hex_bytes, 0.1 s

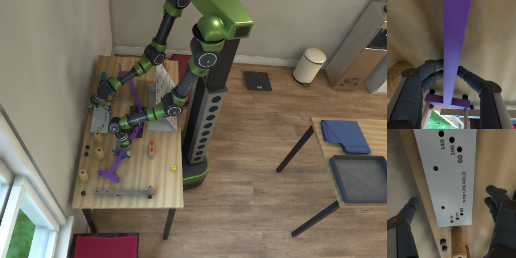R -369 1580 1191, 2 100 0, 100 -2 6, 122, tips 0 -70 145, 12 69 147, -12 69 146. L -202 1614 901, -18 97 -19, 93 10 -36, 16, tips 0 16 144, 12 -17 146, -12 -17 146. Base. Camera 2446, 12 81 58, 99 -15 0

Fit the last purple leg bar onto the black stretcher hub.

7FE8008067FC7F280E08C8008008008008008008008008008028047F8800800800DE980083E8148007BE8148007C4814800800800
